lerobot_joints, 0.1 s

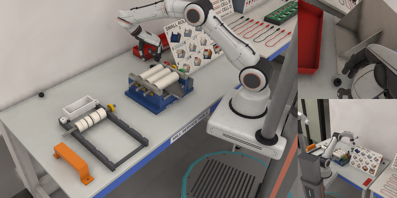R joints 3 49 65 -64 113 99, 665 -148 875, 0 0 -100, -70 -72 0, 40, tips 21 36 177, 34 97 178, 9 97 178, -14 57 94, -30 56 85. Torso joints 470. Base. Camera -81 1126 1762, 40 -67 -63, -86 -51 0
{"j1.pos": 3.2, "j2.pos": 48.6, "j3.pos": 64.9, "j4.pos": -64.2, "j5.pos": 113.2, "j6.pos": 98.6, "grip.pos": 29, "thumb_x.pos": 21.4, "thumb_y.pos": 35.8, "thumb_z.pos": 176.8, "index_x.pos": 33.6, "index_y.pos": 97.2, "index_z.pos": 178.0, "middle_x.pos": 8.9, "middle_y.pos": 97.1, "middle_z.pos": 178.1, "ring_x.pos": -14.1, "ring_y.pos": 57.4, "ring_z.pos": 93.6, "little_x.pos": -30.0, "little_y.pos": 55.5, "little_z.pos": 84.7, "t1.pos": 470.0, "forward.pos": 0.0, "left.pos": 0.0, "turn_left.pos": 0.0}

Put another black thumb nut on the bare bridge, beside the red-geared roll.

{"j1.pos": 4.1, "j2.pos": 48.5, "j3.pos": 67.3, "j4.pos": -63.0, "j5.pos": 109.9, "j6.pos": 101.4, "grip.pos": 29, "thumb_x.pos": 21.7, "thumb_y.pos": 35.9, "thumb_z.pos": 176.8, "index_x.pos": 33.6, "index_y.pos": 97.2, "index_z.pos": 178.0, "middle_x.pos": 8.8, "middle_y.pos": 96.8, "middle_z.pos": 178.0, "ring_x.pos": -14.2, "ring_y.pos": 57.3, "ring_z.pos": 93.0, "little_x.pos": -29.5, "little_y.pos": 55.6, "little_z.pos": 84.9, "t1.pos": 470.0, "forward.pos": 0.0, "left.pos": 0.0, "turn_left.pos": 0.0}
